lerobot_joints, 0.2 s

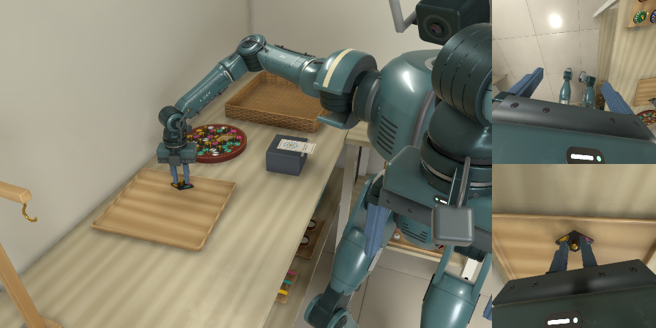R joints 76 103 -103 89 -86 63 -55, 252 -629 31, 0 -1 -100, -63 77 -1, 24. L joints 136 18 -123 62 -45 99 -145, 516 152 426, 0 0 -100, 0 -100 0, 110. Torso joints 350. Base. Camera 832 207 749, -60 -57 -56, -67 74 -4
{"right_j1.pos": 75.7, "right_j2.pos": 103.3, "right_j3.pos": -103.0, "right_j4.pos": 89.0, "right_j5.pos": -86.4, "right_j6.pos": 62.7, "right_j7.pos": -54.8, "right_grip.pos": 21, "left_j1.pos": 136.2, "left_j2.pos": 17.8, "left_j3.pos": -122.9, "left_j4.pos": 62.0, "left_j5.pos": -45.2, "left_j6.pos": 98.8, "left_j7.pos": -145.3, "left_grip.pos": 100, "t1.pos": 349.6, "forward.pos": 0.0, "left.pos": 0.0, "turn_left.pos": 0.0}

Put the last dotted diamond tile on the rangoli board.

{"right_j1.pos": 75.4, "right_j2.pos": 103.0, "right_j3.pos": -103.4, "right_j4.pos": 88.7, "right_j5.pos": -86.3, "right_j6.pos": 62.1, "right_j7.pos": -54.8, "right_grip.pos": 22, "left_j1.pos": 136.2, "left_j2.pos": 17.8, "left_j3.pos": -122.9, "left_j4.pos": 62.0, "left_j5.pos": -45.2, "left_j6.pos": 98.8, "left_j7.pos": -145.3, "left_grip.pos": 100, "t1.pos": 349.6, "forward.pos": 0.1, "left.pos": -0.1, "turn_left.pos": 0.0}
